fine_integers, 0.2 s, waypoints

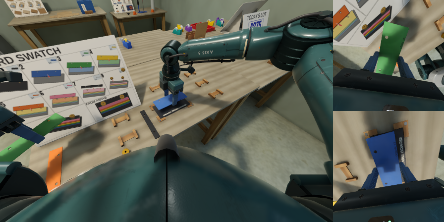R 479 -17 43, 0 0 -100, -85 -53 0, 59. L 248 383 132, 0 1 -100, -43 -90 -1, 53. Base. Head 0 52. Camera 105 0 417, 62 0 -78, 0 -100 0
47938,-1745,4286,27434,-15251,6,5905,24809,38349,13211,-30563,6959,95,5304,0,0,0,17,8994

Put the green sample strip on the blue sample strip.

47676,-1974,3650,27461,-15264,93,5100,24817,38280,13235,-30627,6841,39,4477,49,-24,5,20,8991
